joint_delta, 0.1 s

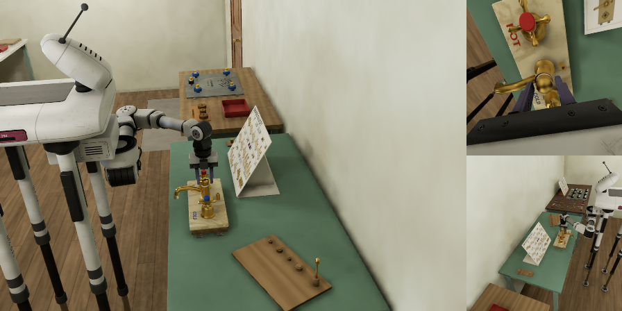R joints -95 97 81 136 79 91 50, 535 144 141, 0 0 -100, 100 -4 0, 42. Torso joints 674. Base. Camera 465 -1314 1027, 11 88 -47, 99 -14 -3

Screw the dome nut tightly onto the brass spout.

R496523509499491476241500 B500500500
